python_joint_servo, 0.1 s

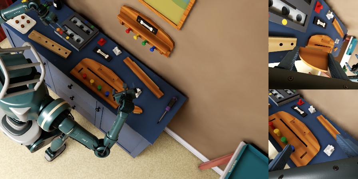R joints 14 58 25 115 -90 90 -41, 438 -364 226, 59 50 -64, 78 -55 29, 110. L joints 65 59 -44 106 -76 77 55, 477 188 217, 22 -66 -72, 11 -71 69, 69. Torso joints 331. Base. Camera -142 -619 1671, 39 13 -91, 62 -77 16
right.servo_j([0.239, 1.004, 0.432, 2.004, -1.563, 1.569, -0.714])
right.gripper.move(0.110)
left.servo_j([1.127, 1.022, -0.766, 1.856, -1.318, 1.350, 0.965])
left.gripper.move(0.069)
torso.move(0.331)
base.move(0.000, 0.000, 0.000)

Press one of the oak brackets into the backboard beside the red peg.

left.servo_j([1.132, 1.020, -0.769, 1.856, -1.319, 1.354, 0.982])
left.gripper.move(0.059)
